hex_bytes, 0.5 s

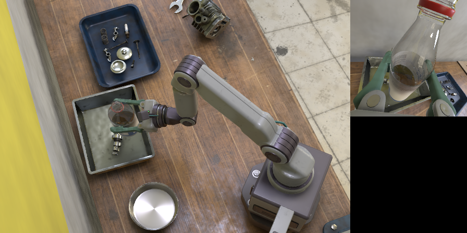R -211 1478 750, -95 26 15, 9 -20 97, 69. Camera 1679, -3 89 45, 100 3 0

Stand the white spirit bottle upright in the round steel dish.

8972145EFDE889F853583
